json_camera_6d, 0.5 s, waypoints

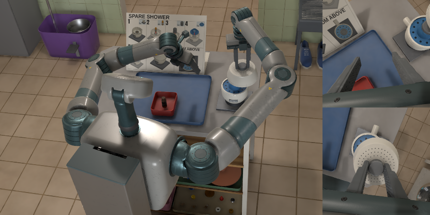R 356 -187 1998, 14 66 74, 99 -9 -10, 37. L 131 -181 2089, 39 33 86, 79 36 -50, 78. Base. Camera 1537, -11 -71 -70
{"right": {"position": [0.356, -0.187, 1.998], "rotation": [-0.001, -0.744, 0.668, 0.990, -0.094, -0.103], "gripper": 0.037}, "left": {"position": [0.131, -0.181, 2.089], "rotation": [0.474, -0.873, 0.114, 0.787, 0.362, -0.499], "gripper": 0.078}, "base": [0.000, 0.000, 0.000]}

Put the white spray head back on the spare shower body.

{"right": {"position": [0.332, -0.161, 2.055], "rotation": [-0.051, -0.699, 0.713, 0.992, -0.116, -0.043], "gripper": 0.027}, "left": {"position": [0.042, -0.188, 2.106], "rotation": [0.420, -0.892, 0.166, 0.838, 0.311, -0.449], "gripper": 0.078}, "base": [0.000, 0.000, 0.000]}
